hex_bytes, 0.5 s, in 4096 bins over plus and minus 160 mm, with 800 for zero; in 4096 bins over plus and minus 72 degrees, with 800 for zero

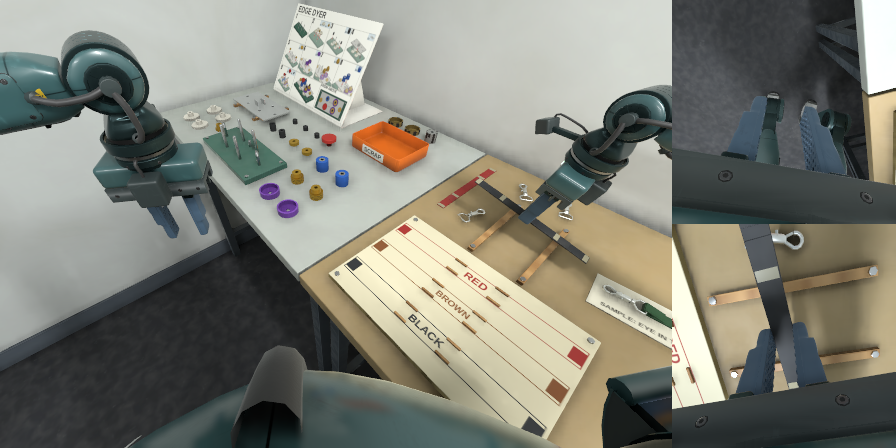R 361 365 388, -14 98 16, 74 -1 67, 18. L -218 303 293, 0 100 0, 99 0 17, 32. Base. Camera 445, 0 71 70, 100 0 0

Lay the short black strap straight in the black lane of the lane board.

9A866395B7FA83D837FFF800800800800800800B4A800800800
